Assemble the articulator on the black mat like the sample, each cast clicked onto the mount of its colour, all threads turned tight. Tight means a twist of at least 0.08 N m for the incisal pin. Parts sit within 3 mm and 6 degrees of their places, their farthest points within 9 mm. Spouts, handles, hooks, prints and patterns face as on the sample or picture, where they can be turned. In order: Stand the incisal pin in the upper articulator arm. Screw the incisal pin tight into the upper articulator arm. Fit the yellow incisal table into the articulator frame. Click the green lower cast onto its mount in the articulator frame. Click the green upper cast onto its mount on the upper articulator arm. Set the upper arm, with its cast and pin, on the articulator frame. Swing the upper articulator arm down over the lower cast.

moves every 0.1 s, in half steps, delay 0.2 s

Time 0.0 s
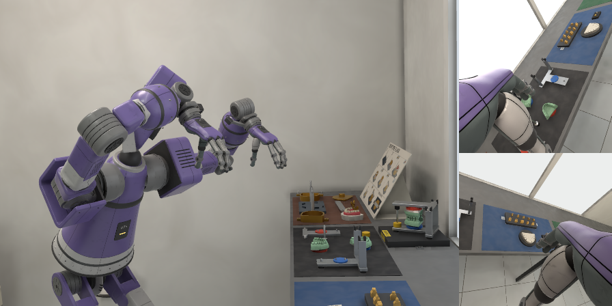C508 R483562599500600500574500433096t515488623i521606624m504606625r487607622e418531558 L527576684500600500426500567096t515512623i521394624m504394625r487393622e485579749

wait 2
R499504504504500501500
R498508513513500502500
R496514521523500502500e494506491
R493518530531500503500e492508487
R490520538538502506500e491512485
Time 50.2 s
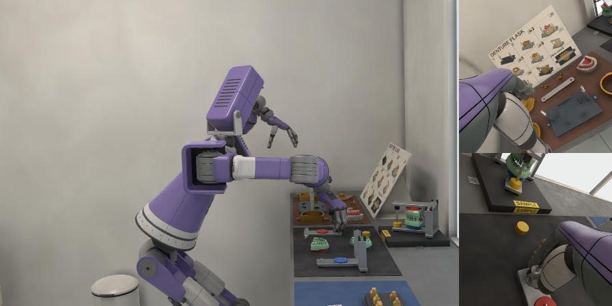C508 R593642704500600501538500408008t515537624i521560625m503560625r487555622e557576662 L557576818500600500401500512096t515512623i521394624m504394625r487393622e485578847

R500500500500592500500i499490496m501497499
R500500500500568500500
hold
R498500500500508500500
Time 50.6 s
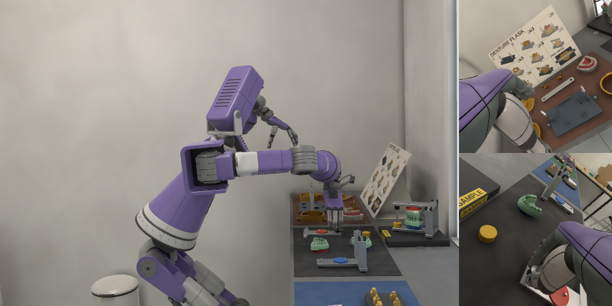C508 R593642704500600500466500406008t515536624i521560625m504560625r487555622e558575673 L557576818500600500401500512096t515512623i521394624m504394625r487393622e485578847

hold
hold
hold
Rt501507498i500495498m500498499
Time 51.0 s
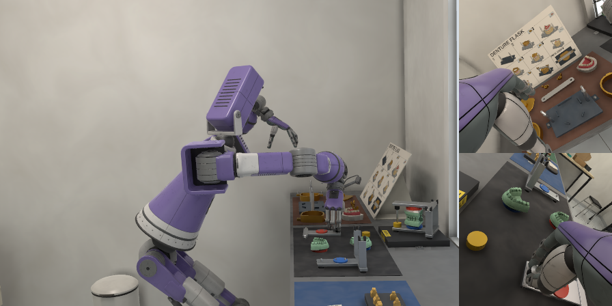C508 R593642704500600500463500407009t515536624i521561625m504560625r487555622e558575673 L557576818500600500401500512096t515512623i521394624m504394625r487393622e485578847

Rt500499500i500499500m500499500
R500500500500498500500i500501500m500501500r500501500
R500500500500492500500t500498500i500502500m500502500r500502500
R500500500500466500500t500498500i500502500m500503500r500503500e499470492
R500500500500436500500t500498500i500503500m500503500r500504500
R498498500500410500500t500497500i500503500m500504500r500504500e496454466
R496500501500394500500t500497500r500504500
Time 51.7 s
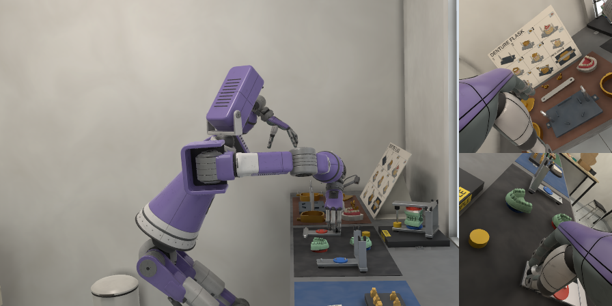C508 R593642704500600500485500401015t515533624i521563625m504563625r487558622e558571672 L557576818500600500401500512096t515512623i521394624m504394625r487393622e485578847

R496500501500384500500t500496500r500507500
R496500501500382500500
R496498499500384500500
R496500499500386500500e475474415
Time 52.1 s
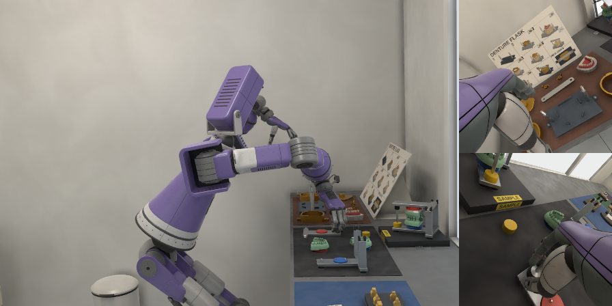C508 R592642705501600500551500414021t515530624i521566625m504566625r487564622e556563660 L557576818500600500401500512096t515512623i521394624m504394625r487393622e485578847

R496500499500384502500 Le504500499
R498498498500384502500e460474410
R497502494500382500500
R501498496502386500500e457476428
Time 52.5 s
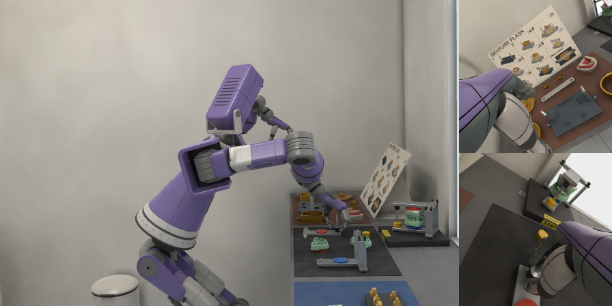C508 R591642704500600500598500478022t515529624i521566625m504566625r487567622e549558643 L557576818500600500401500512096t515512623i521394624m504394625r487393622e485579847

R501500496500398502500t500499500
R502500498500406502500e484448501
R500500498502420502500t500499501
R504498497504448499500
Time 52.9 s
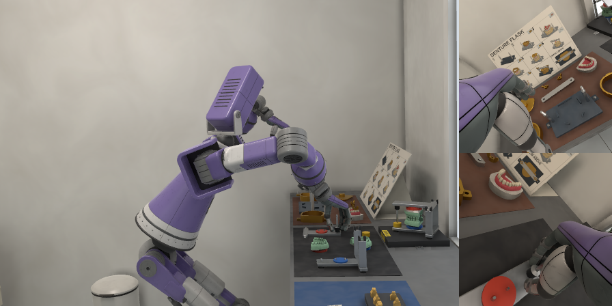C508 R591642704500600499585501553022t515528624i521566625m504566625r487567622e543552634 L557576818500600500401500512096t515512623i521394624m504394625r487393622e485579847

R510496496502472498500e503460540
R508498499500482498500e500498502
R502500502500480500500e499530472
R500500500500480500500
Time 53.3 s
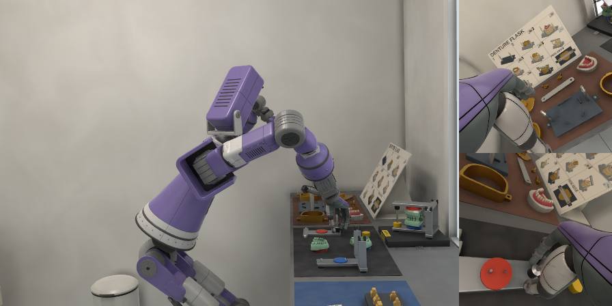C508 R591642703500600500561500579023t515528625i521566625m504566625r487567622e544543641 L557576818500600500401500512096t515512623i521394624m504394625r487393622e485579847

R498500500500478500500
R500500498500480500500
R500500498500480500500
R502500500500480500500
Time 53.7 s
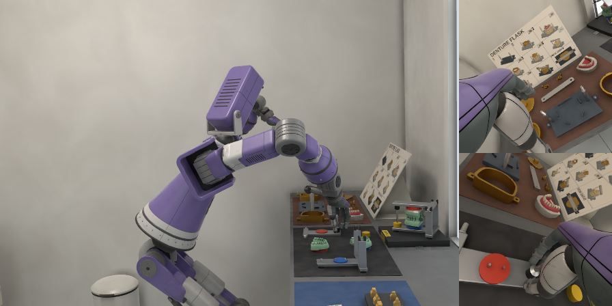C508 R591642703500600500551500586023t515528625i521566625m504566625r487567622e543554632 L557576818500600500401500512096t515512623i521394624m504394625r487393622e485579847

R500500500500478500500e499550480
R500502500500476500500
R502502498500456500500e502576487
R504500497500428500500e511598504
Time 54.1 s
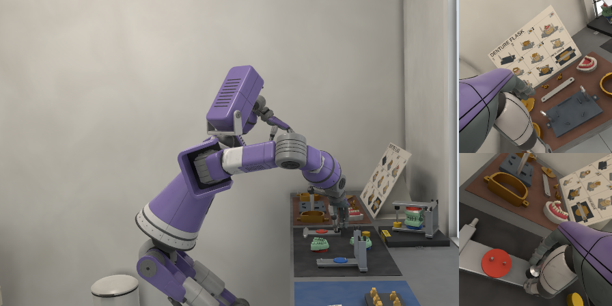C508 R591642703500600500537500593023t515528625i521566625m504566625r487567622e542563628 L557576818500600500401500512096t515512623i521394624m504394625r487393622e485579847

R503502495500404500500
R502500500500392500500
R502498502500392500500
R502498502500400500500e545512594
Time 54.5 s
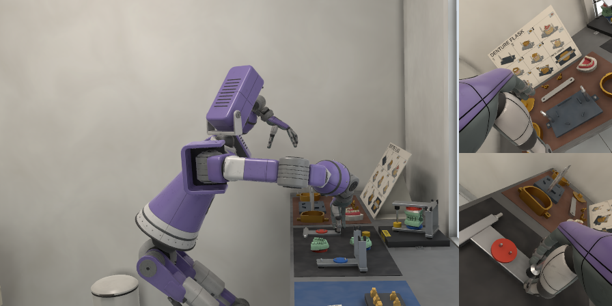C508 R592642703500600500486500599023t515528625i521566625m504566625r487567622e546579634 L557576818500600500401500512096t515512623i521394624m504394625r487393622e485579847

R502498502498426500500
R500498502498462498500
R500500500
hold
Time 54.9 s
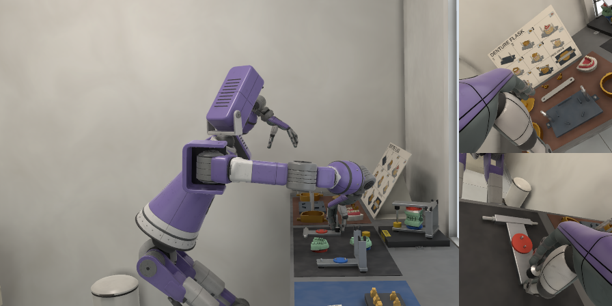C508 R592642703500600501431499572023t515528625i521566625m504566625r487567622e553581648 L557576818500600500401500512096t515512623i521394624m504394625r487393622e485579847

hold
hold
R500500502t500503500i500498500m500498500r500497500
R499500504t500506500i500495500m500495500r500494500
Rt500506500
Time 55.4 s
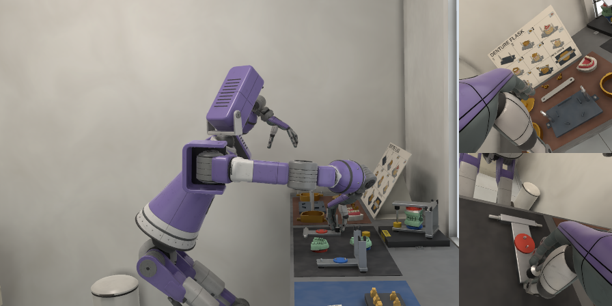C508 R592642703501600500430500572023t515528625i521566625m504566625r487567622e553581648 L557576818500600500401500512096t515512623i521394624m504394625r487393622e485579847

Rt500506500i500495500m500495500r500494499
R500500500500502500500t500506500i500499500m500495500r500494499
R500500500500506500500t500501500m500495500r500494500
R500500500500530500500t500503499i500498500m500499500
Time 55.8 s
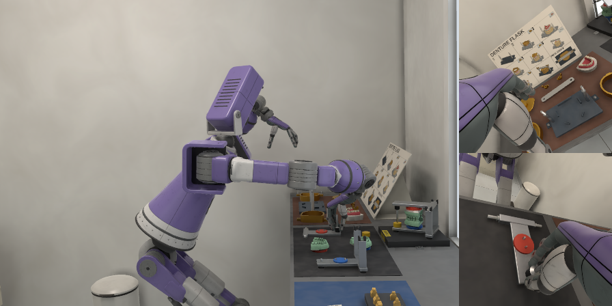C508 R592642703501600500430500572013t515533625i521562626m504561625r487560622e553581648 L557576818500600500401500512096t515512623i521394624m504394625r487393622e485579847

R500502500500560500500t501513496i499492498m501498499e478494443
R498502498500586500500t502521492i499488496m501497497
R498500500502602500500t503521492i499488495m500495497e457478414
R498500500502606500500t503521492i499487495
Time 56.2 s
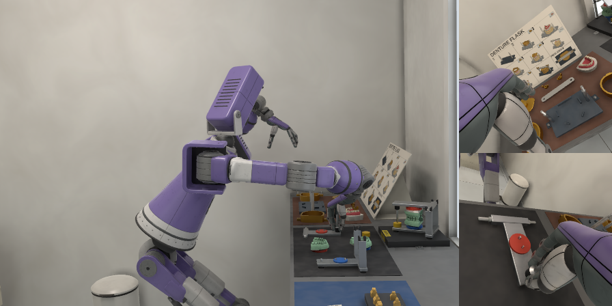C508 R592642703501600499453501588010t514535625i521561626m504559626r487555622e549580638 L557576818500600500401500512096t515512623i521394624m504394625r487393622e485578847

R498500502502602500500t505523490i499484494m500493497e469442451
R500498502502590500500t505525489i499483494m501492497
R500498502502572500500e491424495
R500498502502560500500e497436509
